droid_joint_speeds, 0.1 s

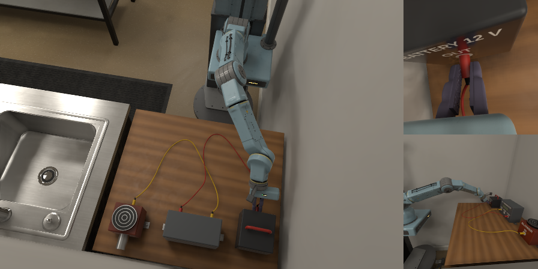R joints 3 66 42 58 110 -36 75, 854 180 46, 72 10 -68, -2 -99 -17, 12. Torso joints 493. Base. Camera 1098 -10 1129, -42 -5 -90, -17 98 2

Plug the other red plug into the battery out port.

[0.00, 0.00, 0.00, 0.00, 0.00, 0.00, 0.00, 1.00, 0.000, 0.000, 0.000, 0.00]
